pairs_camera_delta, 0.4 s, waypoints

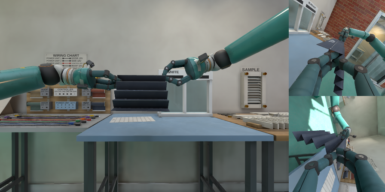R 82 -75 420, -96 29 -4, -29 -94 18, 0, tips 0 -7 145, 12 6 145, -12 6 145. L -97 -55 409, 99 8 13, 16 -44 -89, 0, tips 0 1 142, 12 -3 145, -12 -1 145. Base. Head 0 0. Camera 982, 0 -100 0

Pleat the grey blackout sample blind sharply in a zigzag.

R: position x=+6 y=-2 z=-2 rotation rx=+13.6 ry=+0.0 rz=+0.0 grip=+7 thumb thumb_x=+0 thumb_y=-7 thumb_z=+0 index index_x=+0 index_y=+8 index_z=+0 middle middle_x=+0 middle_y=+8 middle_z=+0 | L: position x=+5 y=-2 z=+0 rotation rx=+0.1 ry=+0.8 rz=-0.6 thumb thumb_x=+0 thumb_y=-24 thumb_z=-17 index index_x=+0 index_y=+21 index_z=-12 middle middle_x=+0 middle_y=+21 middle_z=-13 | base forward=+0 left=+0 turn_left=+0.0
